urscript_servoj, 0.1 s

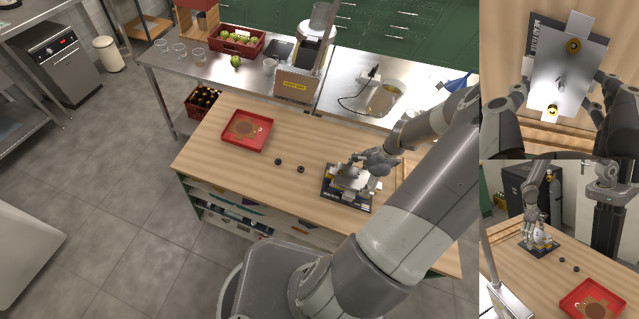R joints 28 40 6 106 -13 41 -38, 547 -195 949, -1 5 -100, 99 11 0, 138, tips 0 -66 180, 30 70 178, 0 95 176, -30 55 179. Torso joints 873. Base. Camera 9 174 1730, 53 14 -83, 26 -97 0
servoj([0.4834, 0.7002, 0.1029, 1.8542, -0.2326, 0.7133, -0.6552])
rq_move(24)
set_thumb([0.000, -0.066, 0.180])
set_index([0.030, 0.070, 0.178])
set_middle([0.000, 0.095, 0.176])
set_ring([-0.030, 0.055, 0.179])
set_torso([0.873])
set_base([0.000, 0.000, 0.0000])

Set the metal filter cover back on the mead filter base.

servoj([0.4998, 0.7167, 0.1148, 1.8480, -0.2193, 0.7093, -0.6679])
rq_move(49)
set_thumb([0.000, -0.039, 0.180])
set_index([0.030, 0.051, 0.179])
set_middle([0.000, 0.096, 0.176])
set_ring([-0.030, 0.036, 0.177])
set_base([0.000, 0.000, -0.0002])
